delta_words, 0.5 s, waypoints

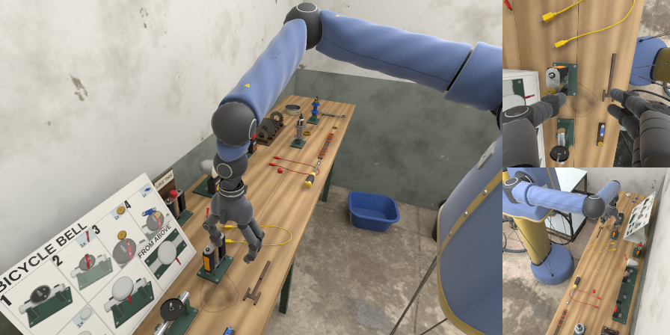R -38 606 555, 0 100 0, 91 0 -41, 73, tips 0 -46 177, 15 50 178, -15 50 178. Base. Camera 736, 1 54 84, 100 -2 0

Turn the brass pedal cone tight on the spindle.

R left 19 away 5 tipaway 0 open 10t500489500i500500500m500500500 B500500500
